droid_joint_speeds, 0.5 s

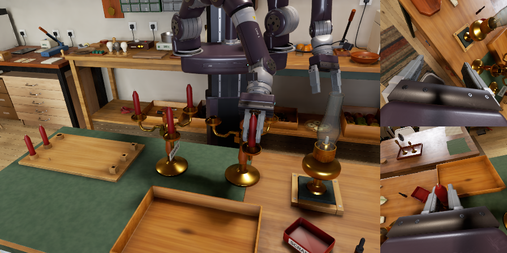R joints -34 39 36 71 -102 40 -41, 603 13 236, 80 -21 -56, -26 -97 0, 23. L joints 44 -14 55 131 -48 -28 -145, 300 313 235, 55 5 -83, 43 -87 24, 94. Torso joints 868. Base. Camera 1247 -93 633, -87 -8 -49, -6 100 -5

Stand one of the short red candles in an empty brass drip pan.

[0.00, 0.02, 0.01, -0.02, -0.01, 0.00, 0.01, 1.00, 0.00, 0.00, 0.00, 0.00, 0.00, 0.00, 0.00, 0.00, 0.000, 0.000, 0.000, 0.000]
